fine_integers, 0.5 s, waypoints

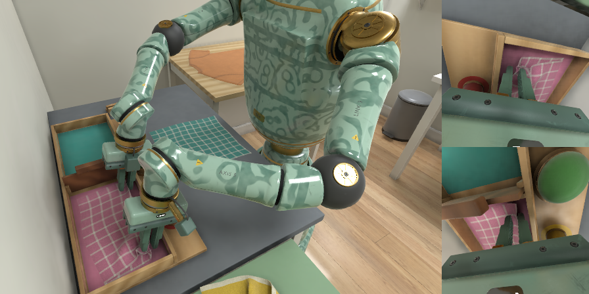R 600 55 26, 24 1 -97, -97 -3 -24, 12. L 596 247 27, 25 -1 -97, 97 3 25, 12. Base. Camera 639 601 545, -40 -68 -61, -88 48 4
59992,5517,2563,-21152,20585,-2510,1153,59607,24684,2685,20536,21079,2582,1180,0,0,0

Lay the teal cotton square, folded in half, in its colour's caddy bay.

56092,4811,9635,-21372,20764,-2295,1175,55524,24146,9730,20786,21313,2259,1180,0,0,-2
